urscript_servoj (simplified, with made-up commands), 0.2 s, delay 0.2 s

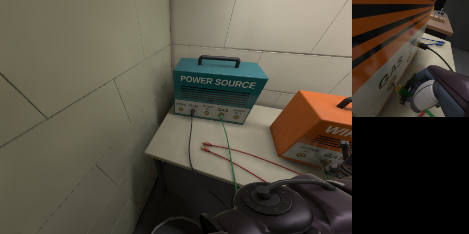R joints 44 120 -118 84 63 -17 151, 7 -711 848, 39 -18 -90, -73 -66 -18, 10, tips 16 28 105, 21 51 106, 5 50 104, -9 36 47, -18 35 43. Torso joints 633. Base. Head -28 43. Camera 122 -42 1360, 65 -34 -68, -46 -89 0
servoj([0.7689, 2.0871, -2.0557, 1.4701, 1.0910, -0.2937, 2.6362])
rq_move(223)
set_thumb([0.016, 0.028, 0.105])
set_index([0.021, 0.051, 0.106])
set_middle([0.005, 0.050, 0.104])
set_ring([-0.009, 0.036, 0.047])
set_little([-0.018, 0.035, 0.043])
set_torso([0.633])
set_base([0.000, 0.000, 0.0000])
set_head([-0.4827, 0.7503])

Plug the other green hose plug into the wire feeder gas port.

servoj([0.7121, 2.0508, -2.0286, 1.4315, 1.1834, -0.2740, 2.5820])
rq_move(255)
set_thumb([0.017, 0.049, 0.097])
set_index([0.018, 0.036, 0.100])
set_middle([0.004, 0.045, 0.102])
set_ring([-0.009, 0.036, 0.046])
set_base([0.000, 0.000, -0.0008])
